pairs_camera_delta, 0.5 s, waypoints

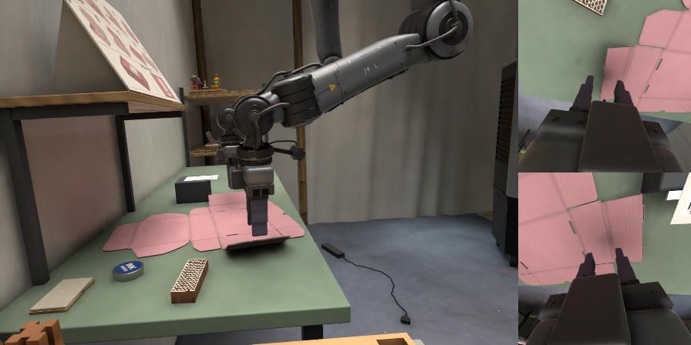R -82 38 985, 7 99 8, -19 -6 98, 40. L -4 100 595, 3 97 26, -20 -25 95, 41. Base. Camera 268, -6 -98 -17

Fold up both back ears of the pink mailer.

R: position x=-51 y=-19 z=-40 rotation rx=-2.5 ry=-1.9 rz=+12.3 grip=-1 | L: position x=-61 y=-27 z=+10 rotation rx=-2.4 ry=-2.0 rz=+12.1 grip=-1 | base forward=+0 left=+0 turn_left=+0.0
